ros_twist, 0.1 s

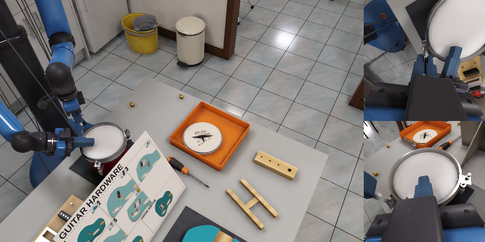R 582 79 154, 26 86 -43, 96 -29 0, 0. L 501 83 211, 0 0 -100, 98 -22 0, 8. Base. Camera 1343 8 1100, -53 33 -78, 57 82 -3

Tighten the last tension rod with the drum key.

right_twist: {linear: {x: 0.000, y: 0.000, z: 0.000}, angular: {x: 0.00, y: 0.00, z: 0.00}}
right_gripper: {position: 0.000}
left_twist: {linear: {x: 0.004, y: 0.003, z: -0.048}, angular: {x: 0.00, y: 0.00, z: -0.17}}
left_gripper: {position: 0.000}
cmd_vel: {linear: {x: 0.000, y: 0.000}, angular: {z: 0.00}}
